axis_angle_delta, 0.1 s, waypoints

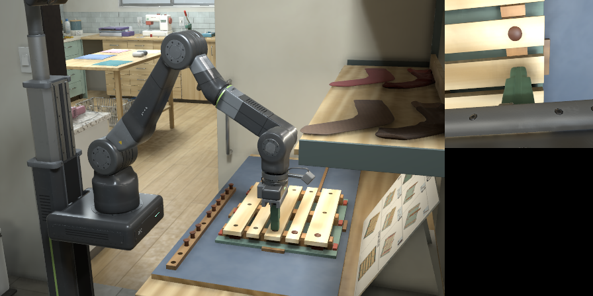R 612 -156 70, 1 0 -100, -1 -100 0, 0. Base. Camera 858 -1387 685, -29 91 -30, 96 30 -2

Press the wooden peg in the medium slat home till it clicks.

position: 0.0 0.0 0.5; rotation: 0.73 0.65 -0.19 0.5; gripper: 0.0
base: 0.0 0.0 0.0
